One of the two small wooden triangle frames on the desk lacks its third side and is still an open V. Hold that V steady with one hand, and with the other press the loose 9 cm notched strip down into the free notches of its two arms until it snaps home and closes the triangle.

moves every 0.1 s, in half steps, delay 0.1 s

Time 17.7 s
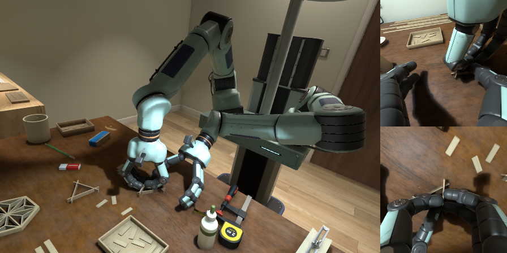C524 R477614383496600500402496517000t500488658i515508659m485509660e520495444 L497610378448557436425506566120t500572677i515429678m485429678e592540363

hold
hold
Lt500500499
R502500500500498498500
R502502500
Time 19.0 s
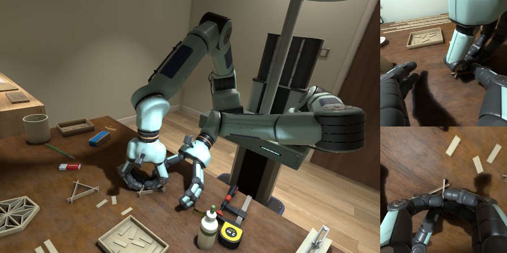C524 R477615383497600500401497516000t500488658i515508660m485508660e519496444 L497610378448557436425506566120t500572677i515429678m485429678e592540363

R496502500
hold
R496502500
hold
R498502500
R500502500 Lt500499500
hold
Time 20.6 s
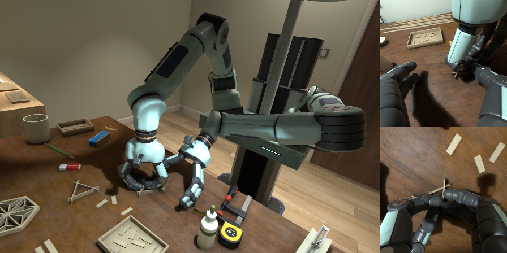C524 R477615383501600500401501515000t500488658i515508660m485508660e517497445 L497610378448557436425506566120t500572677i515429678m485429678e592540363

hold
R500502502
R500502502
hold
R500502502
R500502502
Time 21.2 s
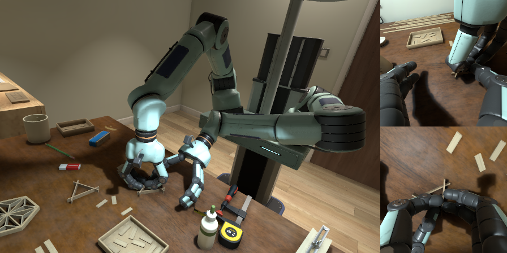C524 R477616384501600500401501516000t500488658i515508660m485508660e517496445 L497610378448557436425506566120t500572677i515429678m485429678e592540363

hold
R500502500
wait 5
R500502498
R500502498498502500500
hold
hold
hold
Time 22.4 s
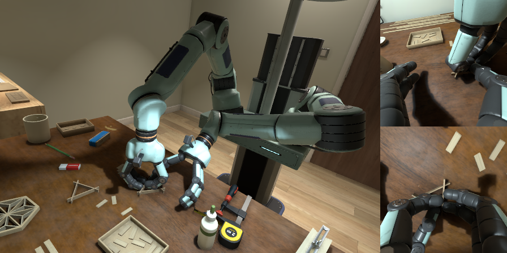C524 R477616384501600500401501517000t500488658i515508660m485508660e517496445 L497610378448557436425506566120t500572677i515429678m485429678e592540363

hold
R500504500
R500502500
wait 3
L502510502494500499500
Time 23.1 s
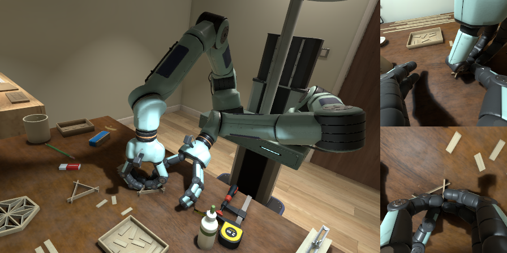C524 R477616384501600500401501517000t500488658i515508660m485508659e517496445 L497610378448557436425506566120t500572676i515429678m485429678e592540363

L504510501488500503500e492518501
L504512503485502506500
L504512503483502506500t500499501
L504512503483500506500
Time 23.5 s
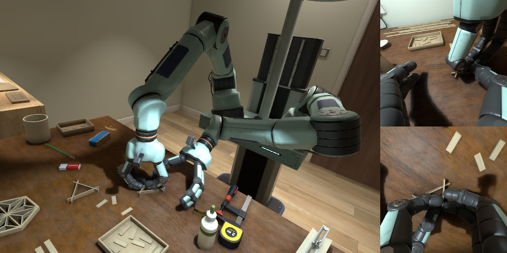C524 R477616384501600500401501517000t500488658i515508660m485508659e517496445 L497610378445549432425506566120t500572676i515429678m485429678e591543363

L504510503485500506500
L504510501486500504500
L502510502490500501500t500499500
hold
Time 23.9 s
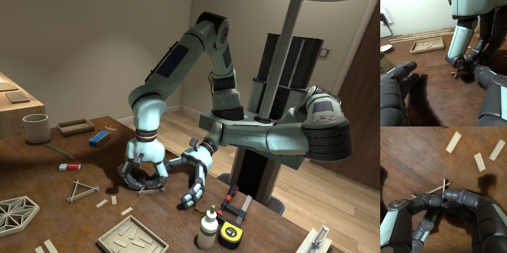C524 R477616384501600500401501517000t500488658i515508660m485508659e517496445 L498610379441538428424506565120t500572677i515429678m485429678e588547364

hold
hold
hold
R500502500500498498500 Lt500501500
Lt500501499
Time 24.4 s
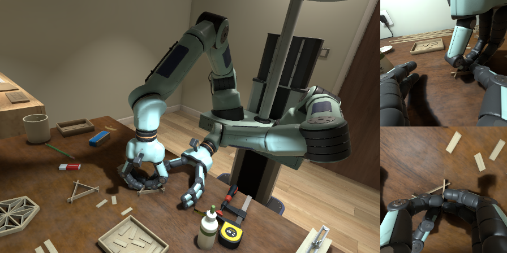C524 R477616384501600500401501516000t500488658i515508660m485508659e517496445 L498610379441537428424507565119t500571677i515429678m485429678e588548365

hold
R500502502
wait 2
R500504502
hold
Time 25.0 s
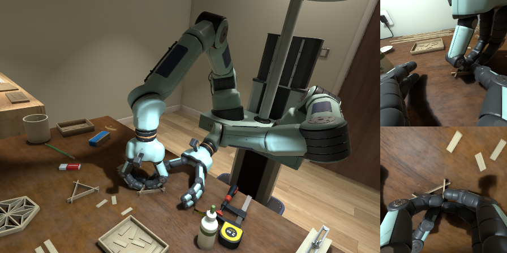C524 R477616384501600499401501516000t500488658i515508660m485508659e516496445 L498610379441537428424507565120t500572676i515429678m485429678e588548365

R500502500
hold
Lt500501501
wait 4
R500504500502500500500
R498504498502502502500
hold
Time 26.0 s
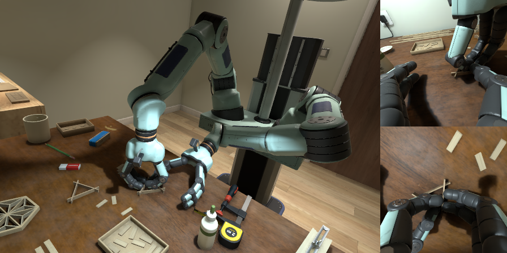C524 R477616384501600500401501516000t500488658i515508660m485508659e516496445 L498610379441537428424507565120t500572677i515429678m485429678e588548365

Lt500502499
R498504498
hold
L502508500
R498502500
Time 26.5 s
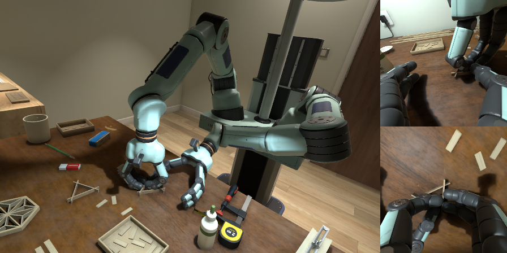C524 R477616384501600500401501517000t500488658i515508659m485508660e517496445 L498610379441537428424507565120t500572676i515429678m485429678e588548365

R498504500
hold
Lt500501500
R498502500
hold
R500504500
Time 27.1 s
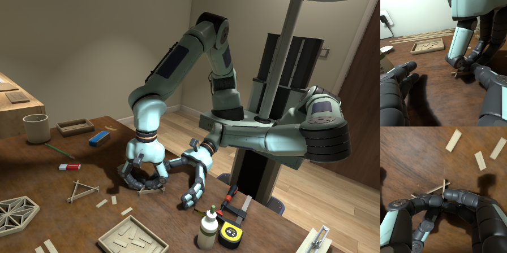C524 R477616384501600500401501517000t500488658i515508659m485508660e517496445 L498610379441537428424507565120t500572676i515429678m485429678e588548365

Rm500493496
R498504498
hold
hold
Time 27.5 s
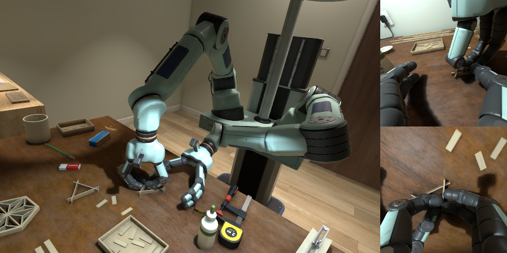C524 R477616384501600500401501517000t500488658i515508659m485508660e517496445 L498610379441537428424507565120t500572676i515429678m485429678e588548365

hold
Lt500501501
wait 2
Rt500506497i500495498m500494496 Lt500501500
R500504498t500505498i500496499m500495497
Rt500504498
R502504500 Lt500501499
hold
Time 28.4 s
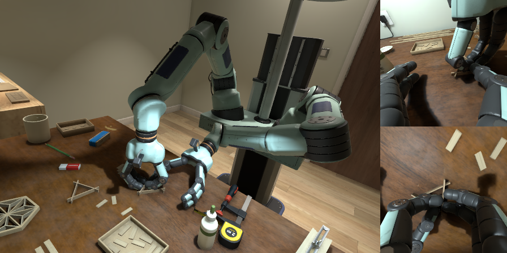C524 R477616384501600500401501517000t500488658i515508660m485508660e517496445 L498610379441537428424507565120t500572677i515429678m485429678e588548365

Rt500504499i500496499
Rm500496497
Rt500503499
R500504500
R498504500i500496498
hold
hold
R498504498
hold
R500504498
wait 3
R500500500
hold
Lt500501501
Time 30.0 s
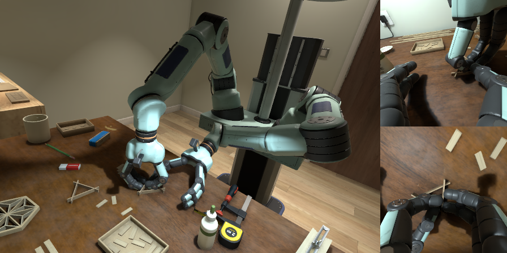C524 R477616384501600500401501517000t500488658i515508660m485508659e517496445 L498610379441537428424507565120t500572676i515429678m485429678e588548365

hold
Rt500502499i500498499m500498499
R500502498t500501500i500499500m500499500
Rt500499500i500501500m500501500
Lt500501499
Rt500499500i500501500m500501500
Rt500498500i500501500m500501500
Rt500495500i500505499m500505499
Rt500492501i500507500m500507500
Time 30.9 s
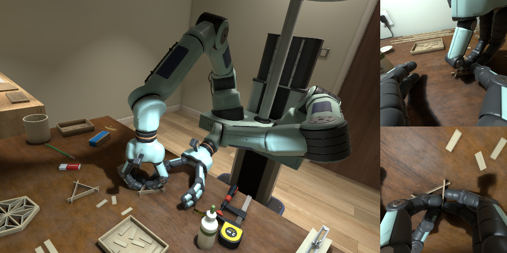C524 R477616384501600500401501517001t500487658i515510660m485510660e517496445 L498610379441537428424507565120t500572677i515429678m485429678e588548365

Rt500492501
Rt500492502
hold
hold
